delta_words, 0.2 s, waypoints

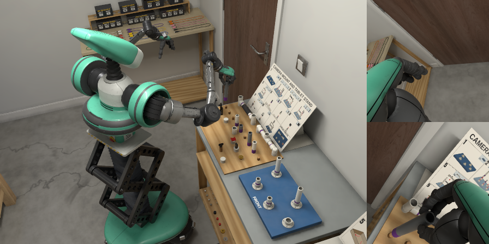R 168 1105 1558, 0 100 1, 96 -1 27, 12, tips 15 35 123, 24 62 125, 6 61 124, -10 40 60, -21 40 55. L -167 991 1740, 0 100 0, -63 0 -77, 96, tips 15 12 123, 21 -106 124, 4 -106 125, -13 -107 122, -28 -104 102. Base. Camera 1298, -5 66 75, 100 7 0

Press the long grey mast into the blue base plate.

R right 2 up 56 near 11 tipaway 0 close 11t502520492i498488496m500491496r500500498l500500498 L right 0 B500500500
